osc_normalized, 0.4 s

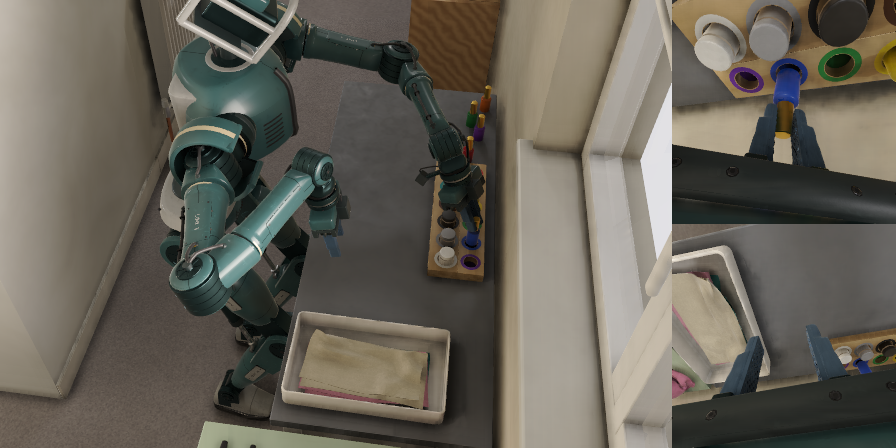R 303 -263 202, 21 2 -98, -9 100 0, 46. L 581 -60 92, 42 -19 -89, 43 90 1, 16. Base. Camera 491 -1268 1399, -12 65 -75, 98 19 0

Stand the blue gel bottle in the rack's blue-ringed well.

[0.000, 0.000, 0.000, 0.000, 0.000, 0.000, 0.16, 0.002, 0.001, -0.056, 0.000, 0.000, 0.000, 1.00, 0.000, 0.000, 0.000]
